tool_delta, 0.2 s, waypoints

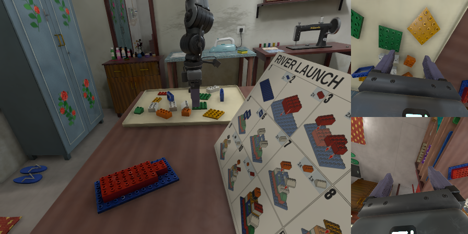R -483 138 384, 0 100 0, 94 0 35, 94. L 53 287 714, 0 100 0, -2 0 -100, 75. Base. Camera 351, -4 45 89, 100 9 0

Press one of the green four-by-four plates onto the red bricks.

R500500500 L514459504500500506500 B500500500
